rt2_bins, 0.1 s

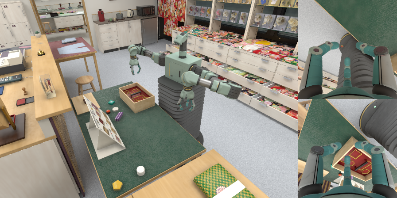R 252 -421 197, 0 0 -100, -3 100 0, 41, tips 0 -26 146, 26 16 147, -26 15 146. L 330 330 200, 0 1 -100, 89 -46 0, 50, tips 0 33 146, 28 -17 147, -29 -16 146. Base. Camera 1176 1006 972, -51 -67 -55, -78 63 -4

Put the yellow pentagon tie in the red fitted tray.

0 128 128 128 128 128 128 180 128 128 128 128 128 128 128 128 128 128 128 128 128 128 128 165 128 128 128 128 128 128 128 128 128 128 141 139
